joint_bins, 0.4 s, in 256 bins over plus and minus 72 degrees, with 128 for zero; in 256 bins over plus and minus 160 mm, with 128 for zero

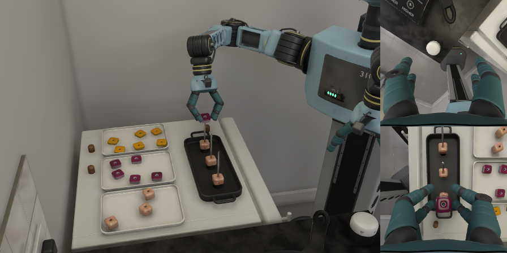R joints 117 104 -106 128 -77 81 -119, 373 -334 156, 23 34 -91, 82 -57 0, 29, tips 19 -24 131, 19 21 130, -19 25 131, -19 -25 131. L joints 118 47 -89 109 -64 104 -25, 399 163 284, 0 0 -100, 0 -100 0, 112, tips 19 66 131, 19 -66 131, -19 -66 131, -19 66 131. Torso joints 681. Base. Camera 1164 384 837, -59 -59 -56, -70 71 -1

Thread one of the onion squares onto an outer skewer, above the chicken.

129 127 131 127 130 130 129 89 128 128 128 128 128 128 128 128 128 128 128 128 128 128 128 128 128 128 128 255 128 128 128 128 128 128 128 128 128 128 128 128 128 128 128 128
